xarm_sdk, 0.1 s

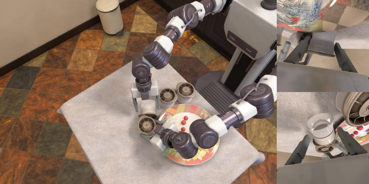R 710 -11 923, 15 31 -94, -85 53 4, 88. L 763 63 901, 19 -74 -64, 97 24 0, 75. Camera 898 319 1771, -21 -44 -87, -81 57 -9
right.set_servo_cartesian([710.2, -10.5, 923.4, 177.7, 20.2, -122.5])
right.set_gripper_position(718)
left.set_servo_cartesian([762.6, 62.7, 901.2, 179.6, 50.2, 103.7])
left.set_gripper_position(614)

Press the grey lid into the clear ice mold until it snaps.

right.set_servo_cartesian([713.6, -5.1, 906.0, 177.7, 20.1, -122.5])
left.set_servo_cartesian([762.5, 62.6, 901.4, 179.5, 50.2, 103.7])
left.set_gripper_position(576)
